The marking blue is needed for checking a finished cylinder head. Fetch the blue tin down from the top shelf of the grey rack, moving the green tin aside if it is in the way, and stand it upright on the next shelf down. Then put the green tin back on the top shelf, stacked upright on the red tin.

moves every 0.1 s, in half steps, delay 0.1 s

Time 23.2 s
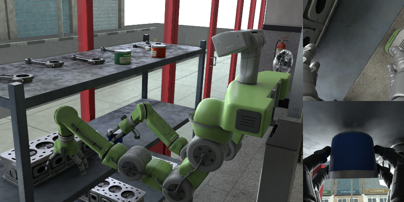C519 R455678638439571536448499415070t519456647i518542647m482541647r482456647e553670581 L418668536491597524599510494126t518574647i518426647m482426647r482574647e490637494

R504516499
R505510496
R505506496
R503502497
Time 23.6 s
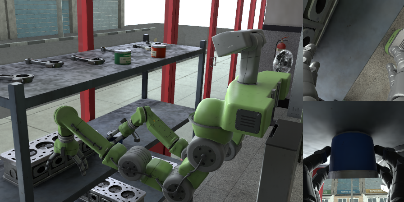C519 R455682639439571536448499415070t519456647i518542647m482541647r482456647e554671581 L418668536491597524599510494126t518574647i518426647m482426647r482574647e490637494

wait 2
R503498497
R503500497
R503504497498500501500
R504504499
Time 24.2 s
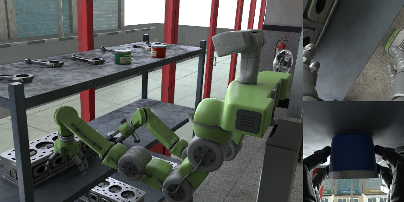C519 R455683638439570537448499415070t519456647i518542647m482541647r482456647e554671580 L418668536491597524599510494126t518574647i518426647m482426647r482574647e490637494

hold
R503498500500500500500
hold
hold
